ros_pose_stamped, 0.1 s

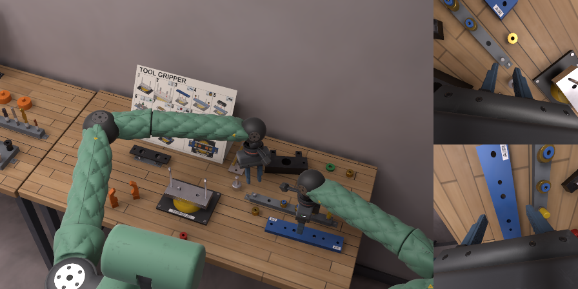R 669 -236 82, 0 1 -100, 100 6 0, 76. L 759 -30 111, -19 -13 -97, -58 81 1, 30. Base. Camera -379 -325 1566, 63 24 -74, 36 -93 0
right_pose: {position: {x: 0.6686, y: -0.2362, z: 0.0822}, orientation: {x: -0.685, y: -0.729, z: -0.005, w: 0.004}}
right_gripper: {position: 0.0761}
left_pose: {position: {x: 0.7590, y: -0.0298, z: 0.1112}, orientation: {x: 0.303, y: -0.946, z: 0.033, w: 0.112}}
left_gripper: {position: 0.0296}
base: {forward: 0.0000, left: 0.0000, turn_left: 0.000}

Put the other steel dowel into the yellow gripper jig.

right_pose: {position: {x: 0.6670, y: -0.2548, z: 0.0564}, orientation: {x: -0.689, y: -0.725, z: -0.001, w: 0.000}}
left_pose: {position: {x: 0.7553, y: -0.0425, z: 0.0788}, orientation: {x: 0.312, y: -0.943, z: 0.036, w: 0.115}}
